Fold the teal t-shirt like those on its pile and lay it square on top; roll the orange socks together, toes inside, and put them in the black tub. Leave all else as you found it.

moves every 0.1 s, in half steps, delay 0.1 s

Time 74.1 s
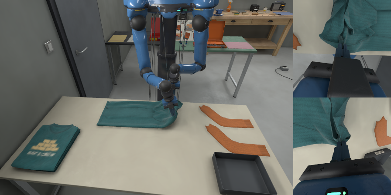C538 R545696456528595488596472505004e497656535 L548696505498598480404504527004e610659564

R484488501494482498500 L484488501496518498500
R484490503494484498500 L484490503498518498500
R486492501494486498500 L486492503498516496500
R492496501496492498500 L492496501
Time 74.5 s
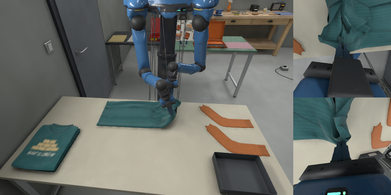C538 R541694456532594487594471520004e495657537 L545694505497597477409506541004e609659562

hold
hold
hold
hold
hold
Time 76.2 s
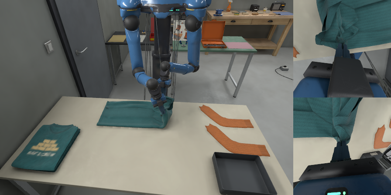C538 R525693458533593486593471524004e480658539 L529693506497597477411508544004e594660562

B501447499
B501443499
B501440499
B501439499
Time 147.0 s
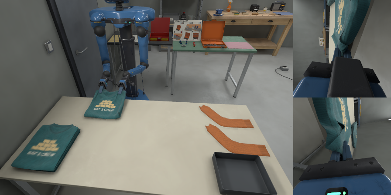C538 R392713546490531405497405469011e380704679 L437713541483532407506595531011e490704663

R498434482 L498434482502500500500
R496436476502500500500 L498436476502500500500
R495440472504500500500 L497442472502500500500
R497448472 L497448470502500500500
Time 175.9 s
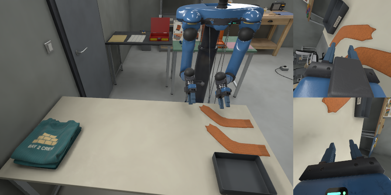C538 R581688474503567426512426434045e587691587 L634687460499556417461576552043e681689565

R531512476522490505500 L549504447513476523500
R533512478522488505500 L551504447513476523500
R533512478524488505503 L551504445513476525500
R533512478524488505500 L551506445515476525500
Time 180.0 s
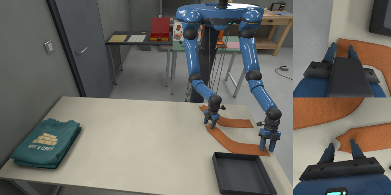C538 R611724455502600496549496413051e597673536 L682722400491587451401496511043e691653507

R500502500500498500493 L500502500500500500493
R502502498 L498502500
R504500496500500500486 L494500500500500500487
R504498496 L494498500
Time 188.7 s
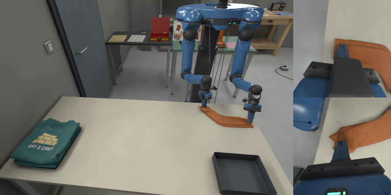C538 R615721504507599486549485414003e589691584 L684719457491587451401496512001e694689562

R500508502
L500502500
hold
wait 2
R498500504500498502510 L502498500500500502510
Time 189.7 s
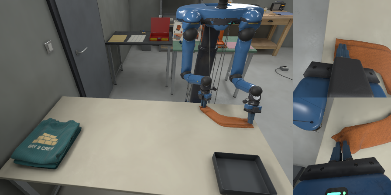C538 R614722506506599488549487414017e589691584 L685720456491587451401495511006e694690563

R494496508500500500521 L504500500500500500524
R494496508 L506498500
R496498508
R498500506 L502500500
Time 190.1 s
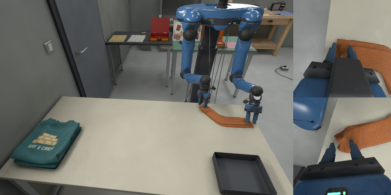C538 R613722508506599488549487414045e589691586 L686720456490587451401495511038e694689562

R498498502 L500498500
R500492500498500498500 L500492502
R500484500496500498500 L500484504
R500474500494500496500 L502474504
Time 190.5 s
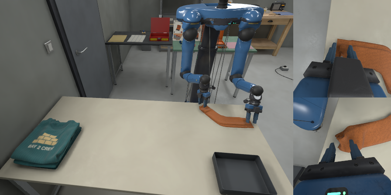C538 R613721508507599487549485414045e588691587 L686719456490587451401495511038e694689562

R500464500494500496500 L502464500
R500462500492500496500 L500462500
R500468500492500496500 L500468500
R500482500496500496500 L500482500
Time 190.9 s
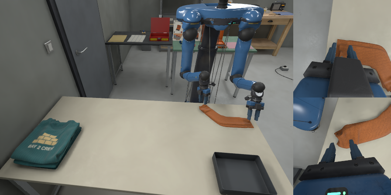C538 R613713508510598482549479415045e588691588 L686712457490586451401495511038e694689561

hold
R500498500 L500498500
hold
R498500500500502500500 L498498500500502500503
R488498497498506494500 L488498507502504498500
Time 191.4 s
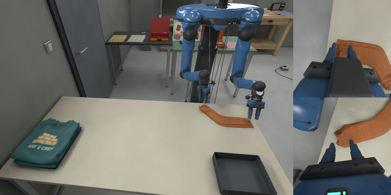C538 R613712508511598481548478415045e588691588 L686710457490587451401495511038e694689560

R476494491495508488500 L477496513502506496504
R469494489495510484500 L467494520504510496500
R467494490493512484500 L463492522504512496506
R465494488493514484500 L457492524506512494500
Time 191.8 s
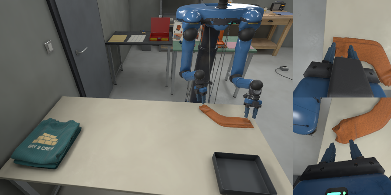C538 R608711506519595477540471413045e587691590 L680709460490588453401498517044e693689560

R465494486493514482500 L455494526506514494500
R465496484493514482500 L449492529506516494500
R463496484493514480500 L446494533508518494505
R463496482493514480500 L442494537508518492500
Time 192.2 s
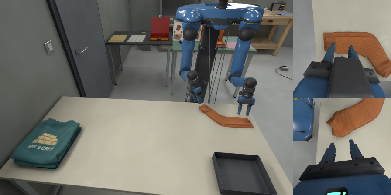C538 R600710503528591469526462411045e588691593 L670707466489590458404502528049e691689561

R463498480493516480500 L440494539508520492500
R465498478495516478500 L438496539508520492500
R467500478501514478500 L436498541508520492505
R467500474507512478500 L432500545510522492500
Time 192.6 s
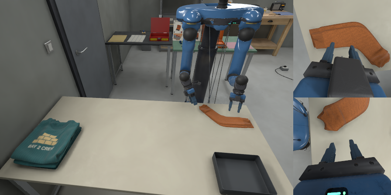C538 R592709499539584462509455411045e588691593 L657707475490593465409506542054e688689562

R465500474511512477500 L428502548510522492500
R467502474513510475500 L424504550510522492500
R467502472513510475500 L421506554510522492503
R467502472513512475500 L421508556510522492500
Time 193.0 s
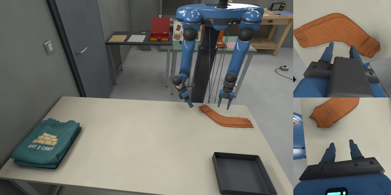C538 R584710493551579465494463407045e585691584 L641707486492596473418509557057e683689562

R469502472513512475500 L425510556510522492500
R471502471513510477500 L431512554508520494500
R471502471511510477500 L438512549508520494504
R472504469511510477500 L448514541508520492500
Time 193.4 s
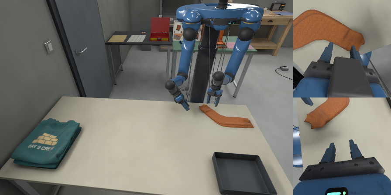C538 R577710486562571468480474405045e579690574 L624710498494598479429510569061e678688562

R474504469511510479500 L458514534508518494500
R476504469511510479500 L467514530508516494500
R477506471511510479500 L477514523508516494500
R479506473509510482500 L485516517506516494500
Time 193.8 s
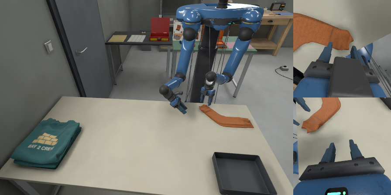C538 R572711480571562468470487406045e573687566 L616713505498599485440510579061e673687562

R481504473509508482500 L491518512506514496500
R483506473509508484500 L494522508506514496500
R485506475507508486500 L498522504506512496500
R491502486504504492500 L500514502504508496500
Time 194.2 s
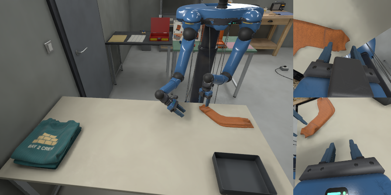C538 R568713474577555468463498407045e567684560 L614718507501599490449509586061e671686562

R498500496
hold
hold
L500500500
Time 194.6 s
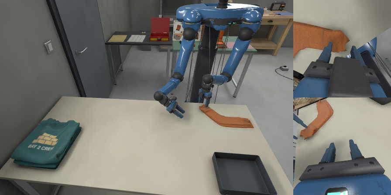C538 R567713472578553468462500408045e566683558 L614719508502600491451509587061e671686561

hold
L500502500
L500506500
L500512500
L500514498498500502500
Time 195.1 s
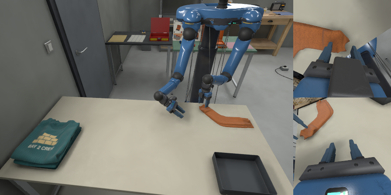C538 R567713472578553468462500408045e566683558 L614719507502600491451509587061e671686561

L500514498
L500512500
L500508500
L500504500
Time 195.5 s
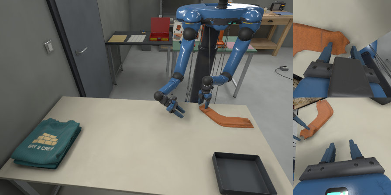C538 R567713472578553468462500408045e566683558 L614723507501600490451509587061e672686562

hold
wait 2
L500500500
L500502500
L500502500
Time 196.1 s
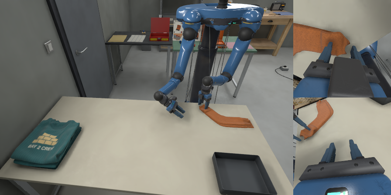C538 R567713472578553468462500408045e566683558 L614723507501600490451509587061e672687562

L500502500
L500502500
L500502500
L502502498500500500494
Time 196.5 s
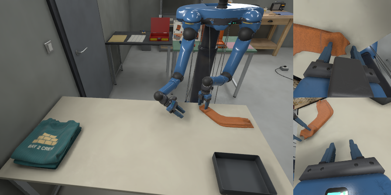C538 R567713472578553468462500408045e566683558 L614724507501600490451509587061e672687562

hold
L504500496500500500486
L504500494
L504500494500500500478
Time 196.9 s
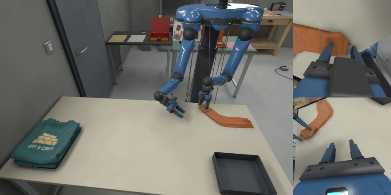C538 R567713472578553468462500408045e566683558 L614724506501600490451509587058e672687562

L504500494
L504500494500500500491
L504500494
L504502494500500500493
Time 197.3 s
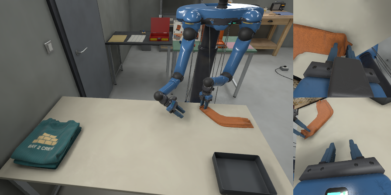C538 R567713472578553468462500408045e566683558 L615724505501600490451509587029e672686562

L504502494
L504502494500500500492
L504502494
L504502494500500500494
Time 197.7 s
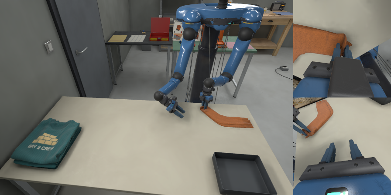C538 R567713472578553468462500408045e566683558 L616725503501600490451509587015e673686561

L504504494
L504504494500498500495
L504504494
L502504494500500500500
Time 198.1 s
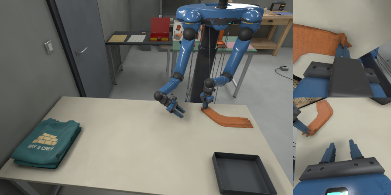C538 R567713473578553468462500408045e566683558 L617725502501600490451509586004e673686561

hold
hold
L502504500
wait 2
L502496498502500504500
L504492496502500508500
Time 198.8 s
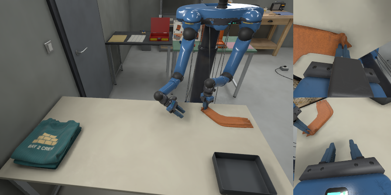C538 R567713473578553468462500408045e566683558 L617725501501600490451509587004e672686560

L506486494504500510500
L504480496504500510500
L504480494504500510500
L502486496504500508500
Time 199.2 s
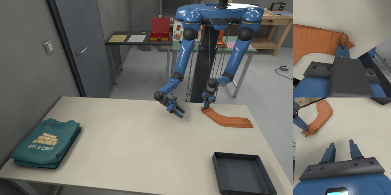C538 R567713472578553468462500408045e566683558 L618722500494600493450503587004e674686560

L502492498
hold
hold
hold
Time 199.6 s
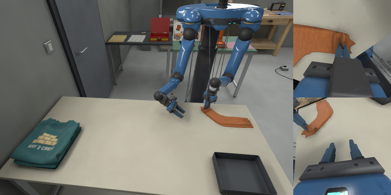C538 R567713472578553468462500408045e566683558 L618720500491599495450500587004e674686559

hold
L500494498504500506500
L502488496509500512500
L506484492511500515500
L507482490513498519500
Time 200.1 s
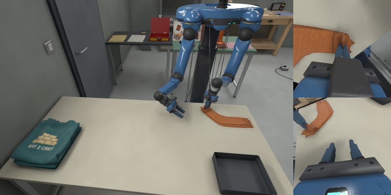C538 R567713472578553468462500408045e566683558 L618718499485599499451493587004e675686558

L509484490517498523500
L509486488519498523500
L511492483523498523500
L513496479525498525500
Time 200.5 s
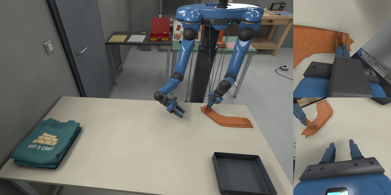C538 R567713472578553468462500408045e566683558 L620715496469594512452474584004e678686555

L515498475527498525500
L515498473527496523500
L515500475527496523500
L515500475527498521500
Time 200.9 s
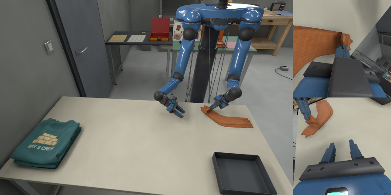C538 R567713472578553468462500408045e566683558 L623714491452583529457449575004e680683547

L513502477525498519500
L511508479523498517500
L511512483521498515500
L509512486519498511500
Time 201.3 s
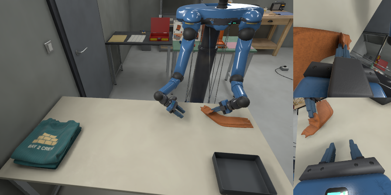C538 R567713472578553468462500408045e566683558 L626716486441568543465430563004e682680538

L507512488516498509500
L505512490512500507500
L504506494506500504500
hold
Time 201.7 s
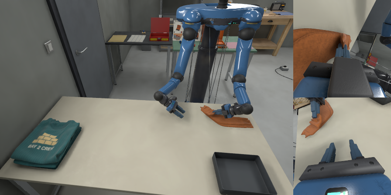C538 R567713472578553468462500408045e566683558 L627718483437559550470421554004e683676532

hold
hold
hold
L500502500500500500510
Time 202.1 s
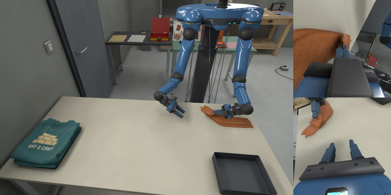C538 R567713472578553468462500408045e566683558 L627718483437559550470421554004e683676531

L500504500500500500519
L498500502
L498494504500500500519
L498494504
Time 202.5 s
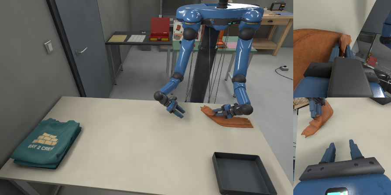C538 R567713472578553468462500408045e566683558 L627719484437559550470421554028e683676532

L498494504
L500492502
L506492498
L512488491498500498500
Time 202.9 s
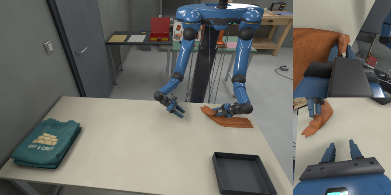C538 R567713472578553468462500408045e566683558 L627717484437559550470422554028e683676532

L515482489494500496504
L515478489490500495500
L514478491488498495508
L504480498482498493500
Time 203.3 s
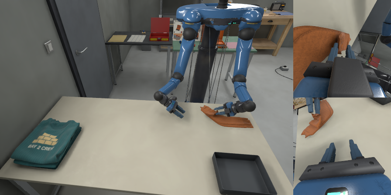C538 R567713472578553468462500408045e566683558 L630713482438564546467426558033e684676532

L494482504473498489504
L485482513469496488500
L477484519467496488503
L475492525469498486500
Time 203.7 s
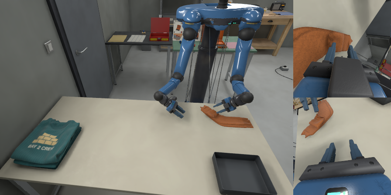C538 R567713472578553468462500408045e566683558 L629709483443576530460442571043e684680539

L475498529473500483500
L478504533477502479500
L478508539479502477504
L476510543481504477500
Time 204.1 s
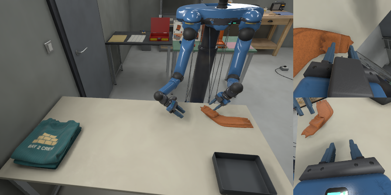C538 R567713472578553468462500408045e566683558 L623709490455588513453464581047e681685549

L478512543481504477500
L482514537483504477500
L484516531487502477500
L485518527491502474500
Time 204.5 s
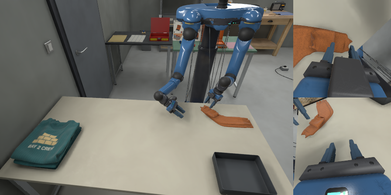C538 R567713472578553468462500408045e566683558 L619712499472596502451484586047e679687557

L487520523495502474503
L489518519497502476500
L493518516497502480500
L495516512497500482500
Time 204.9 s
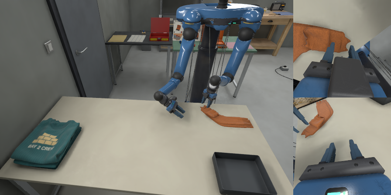C538 R567713472578553468462500408045e566683558 L616717503490599497451497587047e674686559

L495514510497500486500
hold
L500502502500500498500
hold
